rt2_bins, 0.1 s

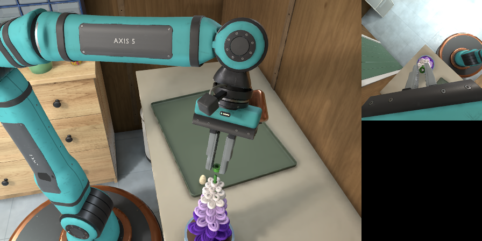R 339 -320 313, -29 -30 -91, -71 70 -1, 16. Camera 129 -660 785, 28 68 -67, 93 -38 -1

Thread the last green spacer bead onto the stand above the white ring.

0 128 128 125 128 128 128 221
